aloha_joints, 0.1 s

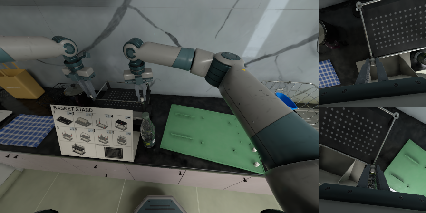R joints 91 2 -85 78 90 -95 67, 615 101 1096, 0 0 -100, 17 -98 0, 20. L joints 115 50 -123 92 106 -76 25, 640 388 1098, 1 0 -100, -18 -98 0, 20. Torso joints 801. Base. Head 0 46. Camera 138 3 1527, 69 0 -72, 0 -100 0
[2.014, 0.875, -2.148, 1.601, 1.845, -1.334, 0.437, 0.16, 1.592, 0.030, -1.485, 1.367, 1.568, -1.659, 1.164, 0.15, 0.801, 0.000, 0.000, 0.000, -0.001, 0.801]

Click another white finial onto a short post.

[1.999, 0.876, -2.149, 1.606, 1.834, -1.320, 0.443, 0.00, 1.579, 0.033, -1.492, 1.370, 1.558, -1.650, 1.163, 0.00, 0.801, 0.000, 0.000, 0.000, -0.003, 0.801]
